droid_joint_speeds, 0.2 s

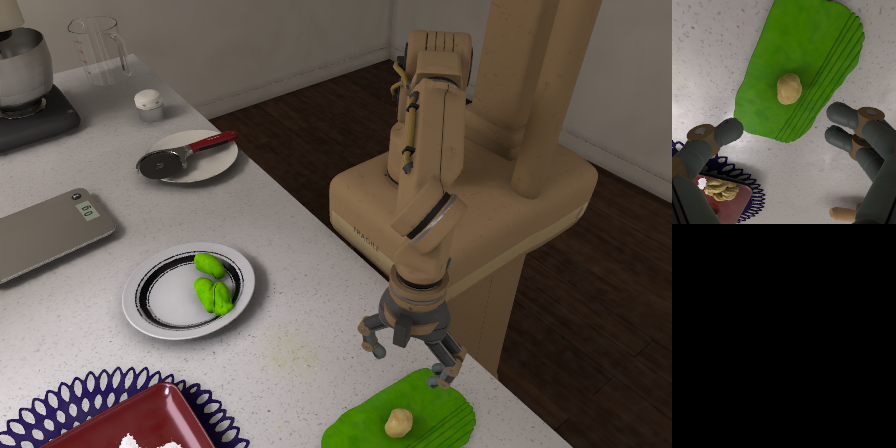R joints -45 46 67 -21 76 -93, 344 285 109, 3 3 -100, -44 90 2, 55, tips 0 -35 112, 10 34 113, -10 35 114. Torso joints 523. Camera 633 530 654, -45 -60 -66, -80 60 0

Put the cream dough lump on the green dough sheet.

[0.00, -0.16, 0.13, -0.01, 0.04, -0.01, 0.48, 0.000, -0.004, 0.005, 0.000, 0.000, 0.000, 0.000, 0.000, 0.000, 0.000]
